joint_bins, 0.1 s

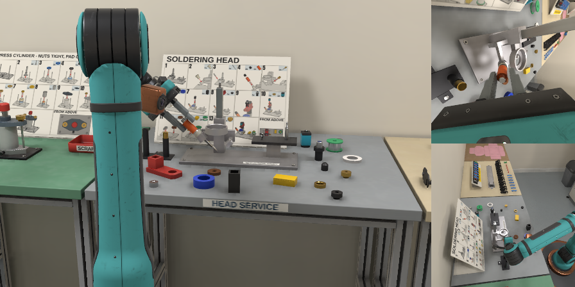R joints -38 2 105 -46 89 -156, 604 225 110, 29 -68 -67, 25 -62 74, 28. Camera -568 -568 468, 82 49 -28, 51 -86 0

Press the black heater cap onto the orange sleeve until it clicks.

125 128 124 129 133 128 64
